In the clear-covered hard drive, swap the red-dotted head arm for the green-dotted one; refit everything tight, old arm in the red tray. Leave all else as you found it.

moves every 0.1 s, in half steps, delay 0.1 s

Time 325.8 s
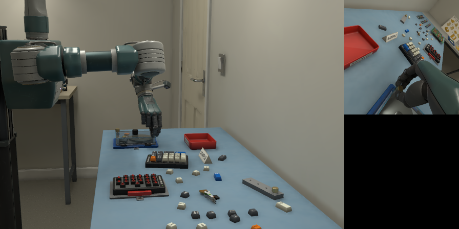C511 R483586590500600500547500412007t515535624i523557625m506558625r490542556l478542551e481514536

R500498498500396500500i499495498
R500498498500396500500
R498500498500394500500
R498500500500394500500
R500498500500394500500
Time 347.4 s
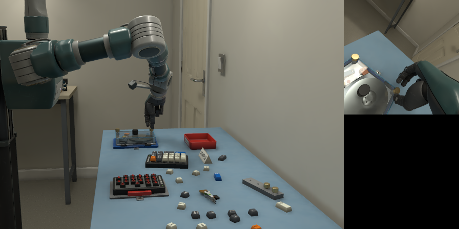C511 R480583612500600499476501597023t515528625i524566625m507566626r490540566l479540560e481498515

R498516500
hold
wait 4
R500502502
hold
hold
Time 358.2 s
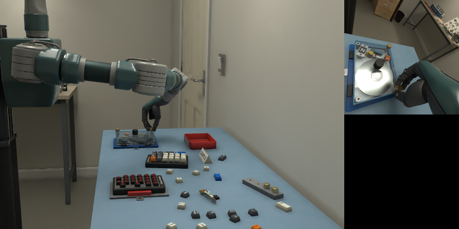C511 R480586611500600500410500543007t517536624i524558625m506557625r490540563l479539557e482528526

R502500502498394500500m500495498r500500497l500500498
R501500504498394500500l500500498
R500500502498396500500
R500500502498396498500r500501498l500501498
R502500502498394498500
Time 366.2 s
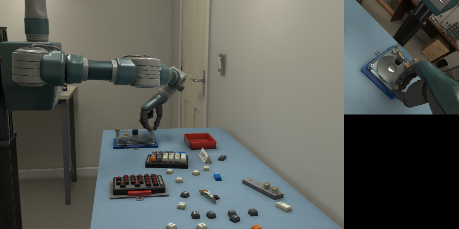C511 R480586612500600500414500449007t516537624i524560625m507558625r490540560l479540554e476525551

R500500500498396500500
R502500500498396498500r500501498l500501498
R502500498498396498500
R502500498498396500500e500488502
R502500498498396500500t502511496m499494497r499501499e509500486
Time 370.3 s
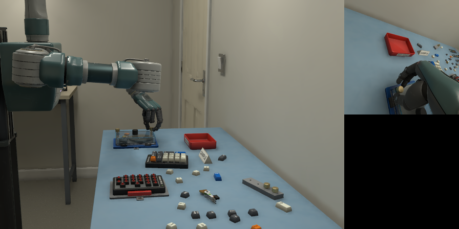C511 R480586612500600500570500429021t515529624i524565625m506564625r490541563l478539556e476524551

R500498500500610498500r500500502e477468548
R498500500500610500500r500500502l501500502e482490535
R500496500502610500500e489500522
R498500500502610498500r500499501
R498500498502610498500
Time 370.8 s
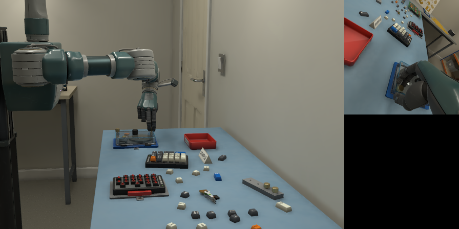C511 R480585612500600500475500403021t515529624i524565625m506565625r490541566l479539559e473521559

R499500496502608500500
R499500496502608500500
R498500498500610500500
R497500497500610500500
R497500497502610498500
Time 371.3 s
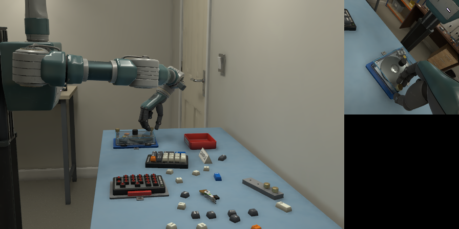C511 R480586612500600499404500472021t515529624i524565625m506565625r490540566l479539559e479528545

R497500497502610498500
R497500497502610498500
R496498499502610498500
R494500499502610498500e507474401
R494502499502606498500e502444421
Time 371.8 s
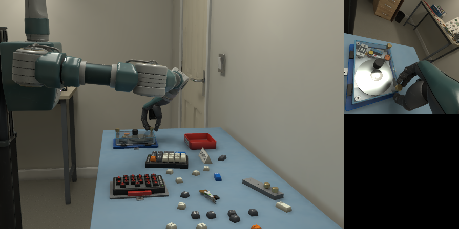C511 R481585611500600499426501568021t515529624i524565625m506565625r490540566l479539559e483526516

R494500501504586499500e499426449
R494500501502560498500
R496502501500532498500
hold
hold
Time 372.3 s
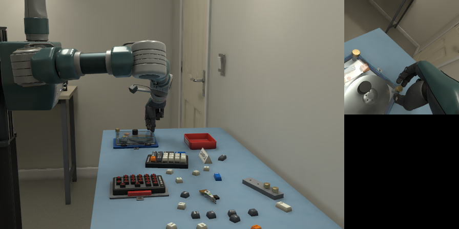C511 R480586611500600499476501597021t515529624i524565625m506565625r490540566l479539559e483513510

R496500499500500500500
hold
R498500502
Rt500502500i500498500m500497500
R498500502500498500500t500505500i500496500m500495500
R498500502500496500500
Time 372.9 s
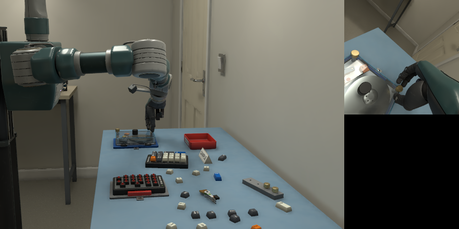C511 R480586611500600500476500597020t515529624i524564625m506564625r490540566l479539559e483513510

R498500502500494500500t500505500i500496500m500495500
R498502502500492500500t500504500i500496500m500495500
R498502502500486500500t499500500i500496500m500495500
R498502502500476500500i500495500m500500499
R498502502500458500500t500505498i500499499m500498498
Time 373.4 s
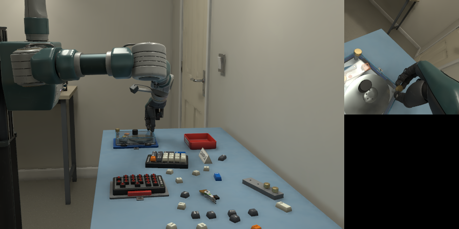C511 R480586611500600500469500595010t515533625i524559625m506558626r490540566l479539559e483515510

R500502502500438500500t501512497i499498499m500496498r500501498l500500498
R500502502498418500500t501516495i498495497m499493497r500500497
R500502502498404500500l501500497
R499502504498396500500t500513496i499492497m499493497r500500497
R499500504498396500500r500500497l501501497
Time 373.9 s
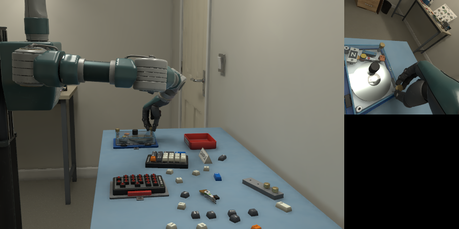C511 R480586611500600500414500552007t516536624i523560625m506557625r490540563l479539557e483526527

R499500504498396500500t499512496
R500500502498394500500r500500497l500500498
R500500502498394500500l500500498
R500500502498396500500
R500500500498396498500i498491497r500501497l500501498
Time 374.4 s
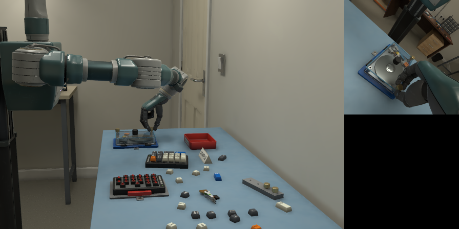C511 R480586612499600501406500467006t516537624i524560625m505556625r490540560l479540554e478526548

R500500500498396498500
R502500500498396498500
R502500500498396498500e492482521
R502500498498394498500m501495498r499501499l500501499e500486502
R502500498498394498500e509494488
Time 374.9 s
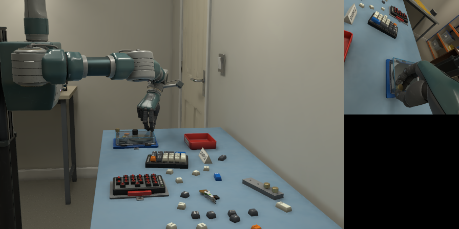C511 R479586612499600500474500404006t515537624i524559625m505557625r490541557l479541552e473521559

R502500498498396498500e514498474
R504500499500396498500r500502499e520504463
R504500501500396498500
R502500500500396498500
R502500500500394498500
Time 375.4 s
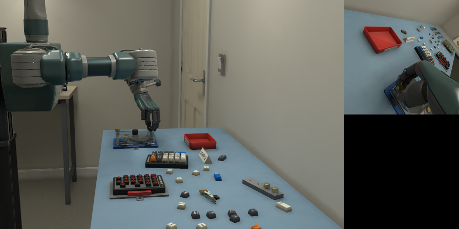C511 R479586612499600499572500431007t513536624i524557625m506557625r490543556l478542551e477517549

R502500500502394500500t504514495i498495498
R502498502502396500500
R500498502500396500500
R500498502500394500500
R500498502502396500500e522592378
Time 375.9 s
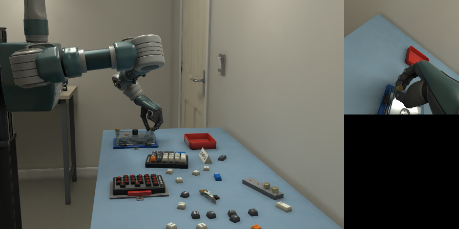C511 R480586611500600498598501520007t515535624i523558625m506556625r490543556l478542551e481508530

R498498502502404500500e515610382
R500498500504418501500
R497496505502438498500
R497496503502460498500
R497494503502478500500
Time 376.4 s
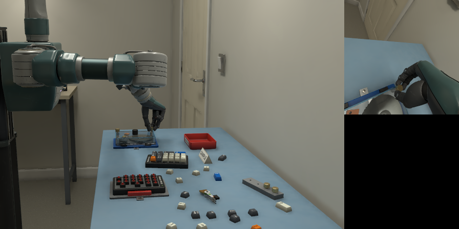C511 R480586611500600499562501579007t516535624i523558625m506556624r490543556l478542551e483520512

R497492503
R497490503
R498492502
R498494502t500513496i499492498m500497499
hold
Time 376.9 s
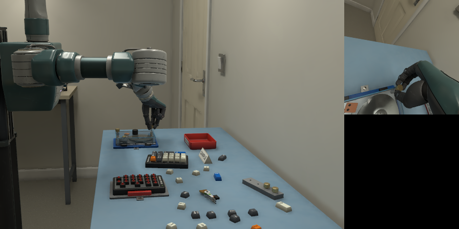C511 R480584611500600499554500584007t516536624i523559625m506556625r490543556l478542551e483518510

hold
hold
R498498502i498492497m499495498
R498492500
R500472498500502500500
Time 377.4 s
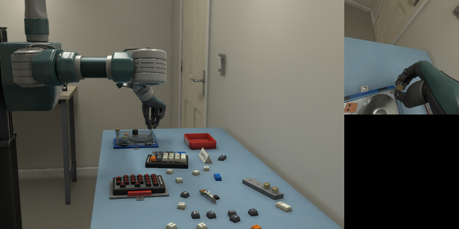C511 R480584611500600500554500584007t515536624i524559625m506557625r490543556l478542551e483518510

R506456489500504500500t501510497i498493497m500496498
R526462456500512500500t501508498i499494498m501497499
R548480420500520500500
R562492401500524500500
R565498395500526500500
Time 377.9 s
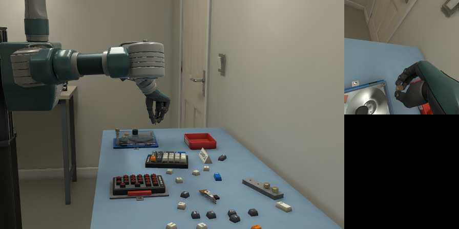C511 R486576602500600500561500579007t515535624i524559625m506557625r490543556l478542551e481514500

R567500396500526500500
R565500397500524500500
R565500397500524500500
R567498398498526500500e460496430
R567498398498526500500e460496438
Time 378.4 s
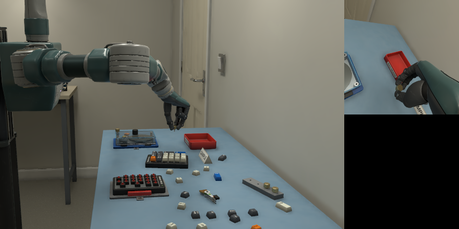C511 R505576573500600501578500563007t515535624i524559625m507557625r490543556l478542551e472515475

R567498398500524498500e458500440
R567500396500524500500
R567500396498526500500
R567498396498526500500
R567498396500524500500
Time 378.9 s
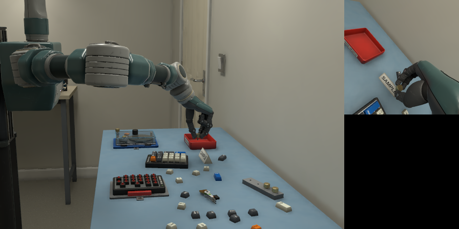C511 R526576541500600500592500540007t515535624i524559625m507557625r490543556l478542551e460515459

R567498396500524498500
R567498396498526498500t502510497i498493497
R567498398498526500500t502511496
R567498398498524500500e497500497
R567498396500524498500t501512496i498492497m499496498e503498503
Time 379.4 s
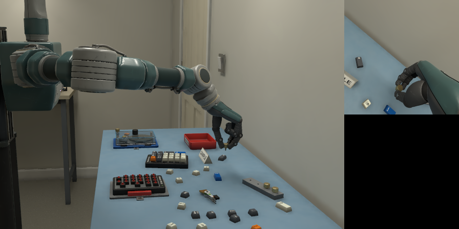C511 R543576515500600500598500520007t516535624i524559625m507557625r490543556l478542551e456516455

R565500397500524498500t501513496i498491497m499495498
R555518414498524498500
R540538435498520500500
R522550466498512500500
R506546493t501510497i498492497m500497498
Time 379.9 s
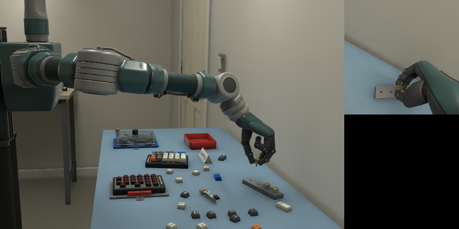C511 R559580490500600500600500499007t515536624i524559625m506556625r490543556l478542551e458518457

R497528503t501509498i499493498
Rt501508498m501498499
hold
Rt501509497
R498498502
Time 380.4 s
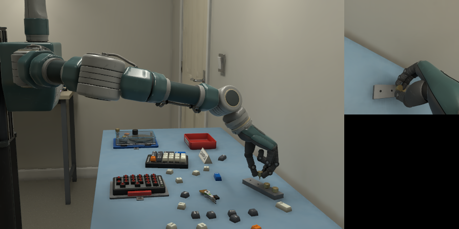C511 R560587489500600500600500497007t515535624i524558625m506557625r490543556l478542551e459520458

hold
R495500503
R495504505
R495508505
R496510507
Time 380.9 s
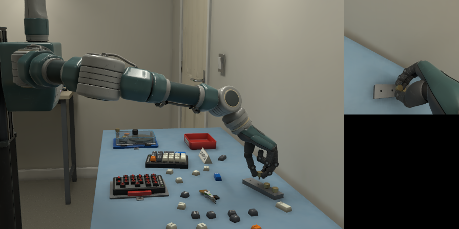C511 R560588489500600500600500497007t515535624i524559625m507557625r490543556l478542551e459521458

R496508507
R495506505
R496506501
R498506502
R498506502
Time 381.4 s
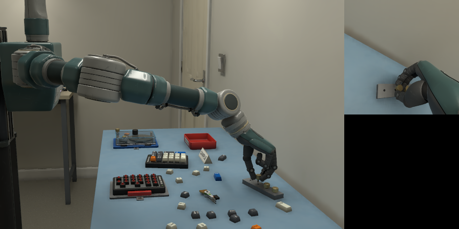C511 R559590490500600500600500497007t515535624i524558625m507557625r490543556l478542551e459521458

R498504502
R498504502
R498504502
hold
R497500503
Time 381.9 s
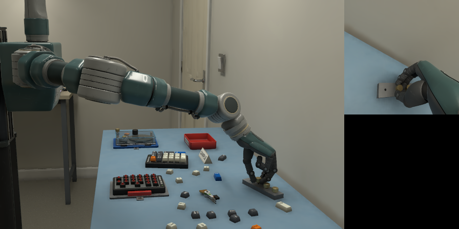C511 R559592490500600500600500497007t515535624i524558625m507557625r490543556l478542551e459522459

hold
hold
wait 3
R498496502t502509497
hold
hold
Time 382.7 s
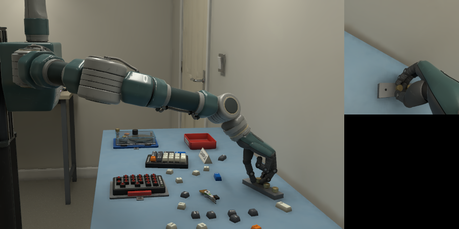C511 R559592490500600500600500497007t516535624i524559625m507557625r490543556l478542551e460522459

Rt502508498
Rt501504499i499497499m500499500
Rt499500500i500501500m500501500
Rt500499500
Rt500498500i500502500m500502500
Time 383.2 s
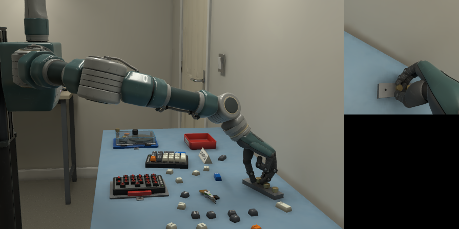C511 R559592490500600500600500497009t516535624i524560625m507558625r490543556l478542551e460522459

Rt500498500i500502500m500503500
Rt500497500i500503500m500504500
Rt500495500i500505500m500507500r500499502l500499501
Rr500498506l501498505
Ri499502500r500498504l500499504
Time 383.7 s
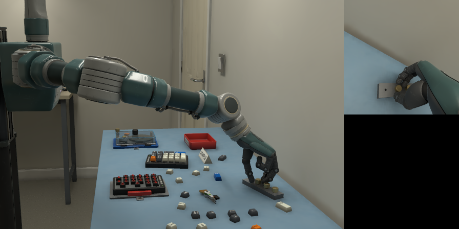C511 R559592490500600500600500497019t516530624i524564625m507564625r490543557l478541551e460522459

Rr500498507l500499503
R496496501t499499500l501498503
R495494503r500499505l501498503
R497478503500510500500r500500502
R498458502500524500500r500500501
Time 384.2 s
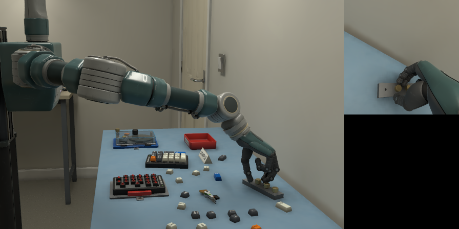C511 R559591490500600500600500496023t515528624i523565625m507566625r490540565l479538557e459522458

R487442514500544500500l500501501
R471436531500566500500
R448450554500578500500e523466527
R427476576500582500500l500500501e533476540
R414494588500582502500
